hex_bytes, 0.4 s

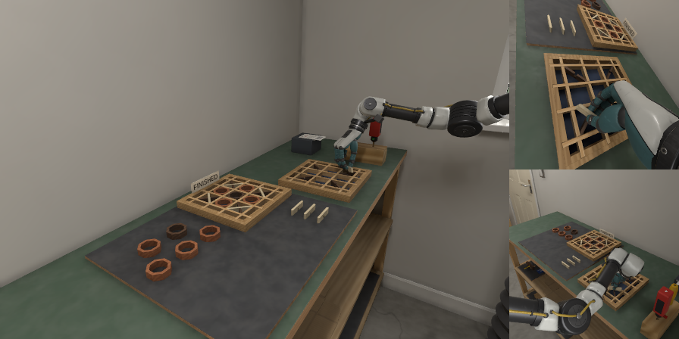R 350 415 1080, 13 98 -15, -96 8 -26, 2, tips 15 40 124, 21 57 124, 3 56 126, -10 40 66, -21 39 59. Base. Camera 469, -1 36 93, 100 2 0

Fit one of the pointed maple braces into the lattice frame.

7D17FD8578068037E2FFF800800800800800800800800800800800800800800800800800800
